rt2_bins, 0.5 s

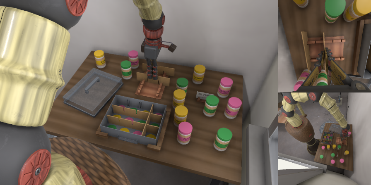R 674 225 59, 0 0 -100, -93 -36 0, 2. Base. Camera 46 -237 766, 52 45 -72, 63 -78 -4

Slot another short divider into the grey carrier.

0 127 128 146 128 128 127 255 128 128 128
